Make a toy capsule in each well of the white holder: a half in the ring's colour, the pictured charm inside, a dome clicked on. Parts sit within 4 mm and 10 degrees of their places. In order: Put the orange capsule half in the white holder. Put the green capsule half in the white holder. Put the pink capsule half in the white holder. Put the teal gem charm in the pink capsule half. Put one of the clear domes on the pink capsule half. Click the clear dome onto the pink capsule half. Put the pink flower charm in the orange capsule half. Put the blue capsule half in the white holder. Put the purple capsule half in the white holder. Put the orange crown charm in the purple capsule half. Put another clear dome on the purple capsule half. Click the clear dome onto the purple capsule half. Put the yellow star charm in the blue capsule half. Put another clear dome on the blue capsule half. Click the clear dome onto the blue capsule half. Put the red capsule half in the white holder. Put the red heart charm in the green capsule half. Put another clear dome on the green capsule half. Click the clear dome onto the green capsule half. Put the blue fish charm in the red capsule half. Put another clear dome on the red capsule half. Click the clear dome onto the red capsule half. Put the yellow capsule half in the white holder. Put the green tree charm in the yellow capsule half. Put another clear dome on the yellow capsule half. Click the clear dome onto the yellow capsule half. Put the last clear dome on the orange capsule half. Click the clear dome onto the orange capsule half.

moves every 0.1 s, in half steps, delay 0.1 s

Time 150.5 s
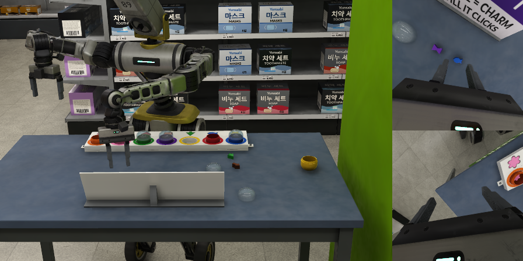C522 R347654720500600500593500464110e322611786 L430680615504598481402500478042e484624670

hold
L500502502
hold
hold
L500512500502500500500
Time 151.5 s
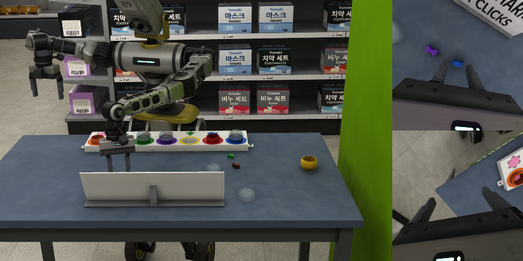C522 R347654720500600500593500464110e322611786 L429690615503599487402500480042e481629671

L500510500
L500506500502500500500
hold
hold
hold
L500500500500500500481
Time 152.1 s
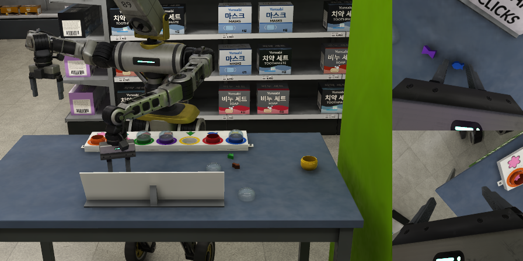C522 R347654720500600500593500464110e322611786 L429692615502599488402500481042e479631672

hold
hold
hold
L500490500
L500472500
L501458502500490500500e503474497
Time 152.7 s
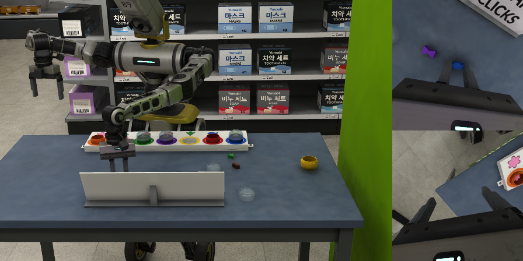C522 R347654720500600500593500464110e322611786 L429691615502599488402500481027e479631672

L505454505500476500500e507470496
L512456509500466500500e516472496
L521460516500462500500
L525466523500462500500
L530474528500464500500
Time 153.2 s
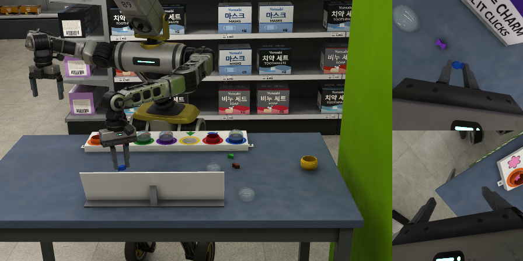C522 R347654720500600500593500464110e322612786 L432680617505599489409500459027e484624670

L534482529502464499500
L536486530502462499500
L535490532500462500500
L535492534500464500500
L537496534502464500500e547488502
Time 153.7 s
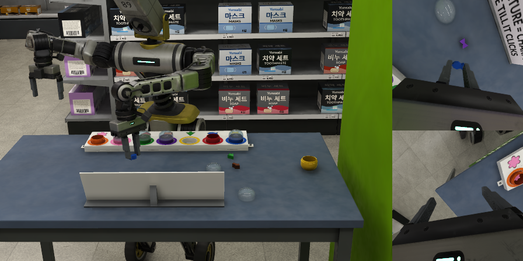C522 R347654720500600500593500464110e322611786 L441674625509599491429500430027e497621669

L537498532502462500500e547488504
L537500532500462500500e545496503
L535500534500462500500
L535500532502462500500
L537500532502464499500
